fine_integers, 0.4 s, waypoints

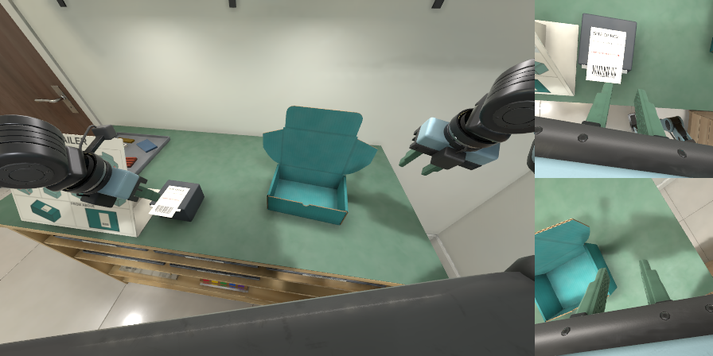R 407 -401 1126, 38 -13 -92, -57 -81 -12, 40. L 433 240 1081, 39 -15 -91, -38 -93 -1, 30. Base. Head -7 46. Camera 134 -12 1410, 69 -8 -72, -12 -99 0
40721,-40116,112553,29200,-9572,6357,4049,43273,23984,108071,29377,-5815,6480,3018,0,0,0,-1199,7989

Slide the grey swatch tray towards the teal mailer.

40779,-39902,112600,29181,-9558,6350,4049,43339,24198,107983,29347,-5842,6609,3018,1501,3898,300,-1195,7989
